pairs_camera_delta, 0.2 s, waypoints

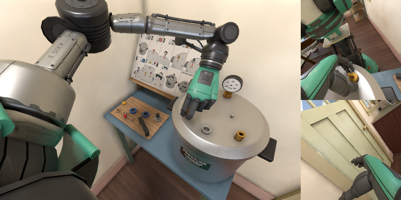R 572 284 112, 42 -52 74, 90 19 -39, 96, tips 15 -12 123, 21 106 124, 4 106 125, -13 107 122, -28 104 102. L 120 28 427, -6 69 72, 39 -65 65, 34, tips 15 -22 125, 24 -71 125, 6 -70 125, -10 -43 57, -22 -42 52. Base. Head 38 38. Camera 606, -7 -73 -68

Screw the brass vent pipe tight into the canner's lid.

R: position x=+0 y=+0 z=+0 | L: position x=-1 y=+0 z=+0 rotation rx=-2.0 ry=-19.9 rz=-18.7 grip=+2 thumb thumb_x=+0 thumb_y=+1 thumb_z=+0 index index_x=+0 index_y=-1 index_z=+0 middle middle_x=+0 middle_y=-2 middle_z=+0 ring ring_x=+0 ring_y=+2 ring_z=+5 little little_x=+1 little_y=+2 little_z=+4 | base forward=+0 left=+0 turn_left=+0.0
